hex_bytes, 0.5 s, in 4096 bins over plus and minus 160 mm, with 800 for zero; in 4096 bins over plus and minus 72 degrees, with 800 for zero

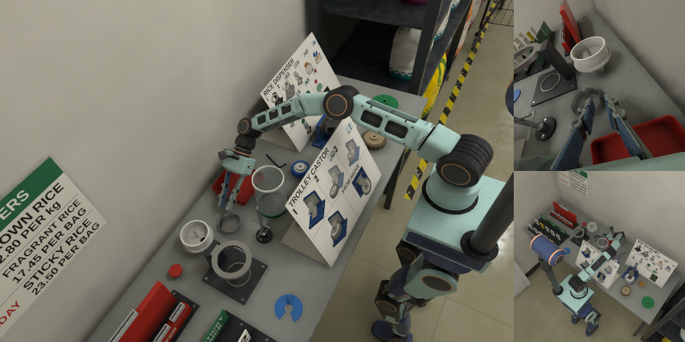R -264 1123 750, -40 63 -67, -81 10 58, 24. Base. Camera 2046, -11 78 61, 99 13 0

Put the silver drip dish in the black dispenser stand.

7F08069C5800800800D44800800800
